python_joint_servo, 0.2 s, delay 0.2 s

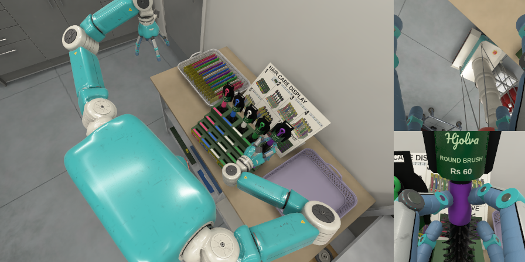R joints 72 48 -94 135 -20 -111 -119, 474 -184 281, 99 -10 1, -7 -70 -71, 38, tips 0 -16 122, 19 0 122, 0 35 122, -35 0 122. L joints 66 88 -35 97 -77 114 13, 401 457 382, 0 -1 -100, 96 -30 1, 126, tips 0 73 123, 73 0 123, 0 -73 123, -73 0 123. Torso joints 504. Base. Camera 23 -188 981, 34 31 -89, 72 -69 4
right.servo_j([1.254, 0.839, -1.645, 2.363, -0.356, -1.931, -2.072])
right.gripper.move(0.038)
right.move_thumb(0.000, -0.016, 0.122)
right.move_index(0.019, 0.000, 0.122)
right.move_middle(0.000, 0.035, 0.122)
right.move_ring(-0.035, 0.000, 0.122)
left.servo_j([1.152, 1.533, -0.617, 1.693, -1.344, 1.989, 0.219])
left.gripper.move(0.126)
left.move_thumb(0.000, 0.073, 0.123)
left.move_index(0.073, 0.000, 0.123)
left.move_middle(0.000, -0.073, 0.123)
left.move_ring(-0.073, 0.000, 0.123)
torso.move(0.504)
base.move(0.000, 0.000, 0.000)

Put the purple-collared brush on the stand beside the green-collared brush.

right.servo_j([1.252, 0.834, -1.639, 2.324, -0.342, -1.912, -2.070])
right.gripper.move(0.023)
right.move_thumb(0.000, -0.007, 0.118)
right.move_index(0.004, 0.001, 0.115)
right.move_middle(-0.001, 0.015, 0.116)
right.move_ring(-0.016, 0.001, 0.116)
